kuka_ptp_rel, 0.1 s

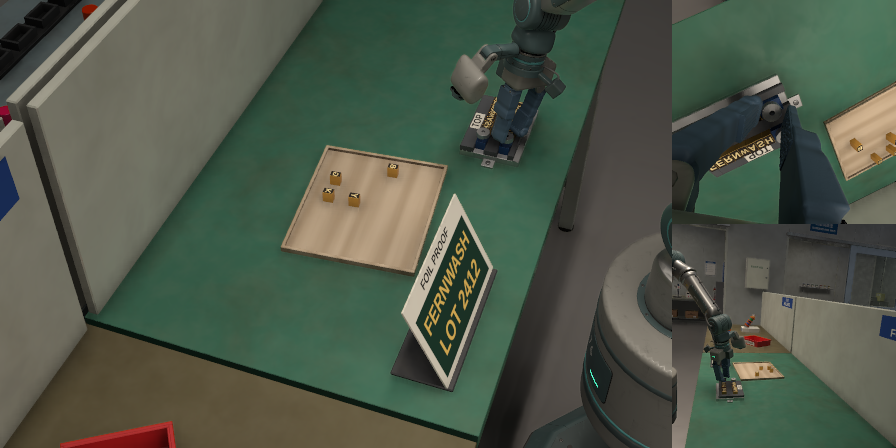R joints 59 17 119 19 46 -14, 307 -351 57, 19 13 -97, 83 51 24, 28. Torso joints 39. Base. Camera 547 1064 1225, 3 -71 -70, -100 -2 -3

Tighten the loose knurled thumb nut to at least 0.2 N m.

PTP_REL {A1 -0.40, A2 0.80, A3 -1.28, A4 -1.78, A5 2.42, A6 -9.67}
